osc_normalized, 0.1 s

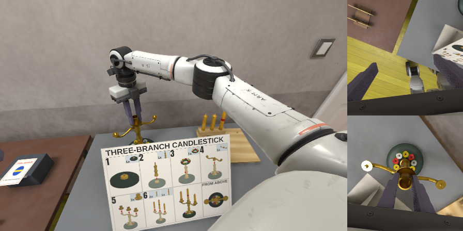R 627 -222 209, 0 0 -100, 14 -99 0, 28. L 470 170 384, 0 0 -100, 0 -100 0, 128. Base. Head -38 37. Camera 139 -53 598, 63 -49 -60, -61 -79 0

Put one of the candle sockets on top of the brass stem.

[0.000, 0.000, -0.005, 0.000, 0.000, 0.000, 0.71, 0.000, 0.000, 0.000, 0.000, 0.000, 0.000, -1.00, 0.000, 0.000, 0.000, 0.000, 0.000]
